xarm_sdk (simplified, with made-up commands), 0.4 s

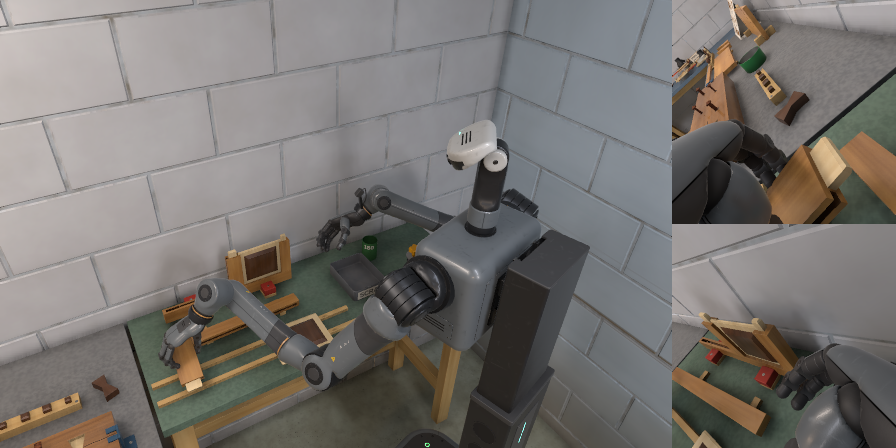R 554 -26 185, -29 81 -51, 93 11 -35, 62, tips 17 7 124, 27 86 124, 6 86 125, -16 86 121. L 581 505 84, -1 1 -100, -30 -95 -1, 53, tips 16 -13 123, 27 -82 125, 6 -83 125, -15 -73 121. Base. Camera -375 874 1180, 58 -58 -58, -71 -71 0
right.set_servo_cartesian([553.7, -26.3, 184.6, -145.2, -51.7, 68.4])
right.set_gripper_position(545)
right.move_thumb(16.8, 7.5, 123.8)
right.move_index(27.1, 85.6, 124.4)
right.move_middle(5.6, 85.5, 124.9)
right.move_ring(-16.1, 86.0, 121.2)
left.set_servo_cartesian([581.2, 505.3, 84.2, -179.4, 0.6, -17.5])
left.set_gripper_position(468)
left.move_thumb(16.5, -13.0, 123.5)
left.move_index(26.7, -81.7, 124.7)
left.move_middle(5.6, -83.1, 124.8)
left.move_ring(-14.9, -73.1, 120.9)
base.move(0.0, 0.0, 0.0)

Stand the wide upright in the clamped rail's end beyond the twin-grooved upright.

right.set_servo_cartesian([553.6, -26.5, 184.6, -145.2, -51.7, 68.4])
right.set_gripper_position(549)
right.move_thumb(17.0, 7.2, 123.6)
right.move_index(26.8, 85.8, 124.4)
right.move_middle(5.6, 86.3, 124.6)
right.move_ring(-16.1, 85.8, 121.3)
left.set_servo_cartesian([634.6, 494.1, 122.2, -176.6, -15.7, -15.4])
left.set_gripper_position(336)
left.move_thumb(22.3, -54.7, 110.6)
left.move_index(24.7, -54.5, 118.7)
left.move_middle(5.6, -67.0, 120.7)
left.move_ring(-14.9, -74.5, 121.4)
